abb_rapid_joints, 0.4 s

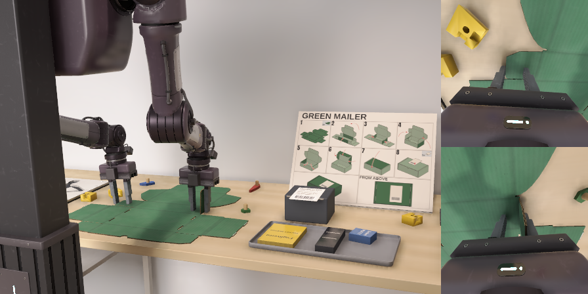R joints 8 -3 -15 69 0 -77 15, 462 -115 15, 0 1 -100, -1 -100 -1, 35. L joints 6 -5 -2 71 -2 -77 4, 464 158 15, 0 -9 -100, -1 -100 9, 38. Torso joints 899. Base. Camera -894 -745 492, 91 37 -19, 37 -93 -3
T_ROB_R: MoveAbsJ [7.6,-2.5,-14.6,68.7,-0.2,-76.7,15.3], vmax, fine, tool0;
T_ROB_R: g_MoveTo 35.0;
T_ROB_L: MoveAbsJ [5.5,-4.7,-1.9,71.0,-2.2,-76.5,4.0], vmax, fine, tool0;
T_ROB_L: g_MoveTo 37.9;
Set_torso [899.2];
Set_base [0.0,0.0,0.0];

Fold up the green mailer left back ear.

T_ROB_R: MoveAbsJ [7.7,-2.4,-15.3,67.7,0.2,-75.8,15.7], vmax, fine, tool0;
T_ROB_R: g_MoveTo 35.8;
T_ROB_L: MoveAbsJ [2.5,-2.1,-10.4,79.5,1.7,-78.7,7.5], vmax, fine, tool0;
T_ROB_L: g_MoveTo 36.2;
Set_base [0.1,0.0,0.0];
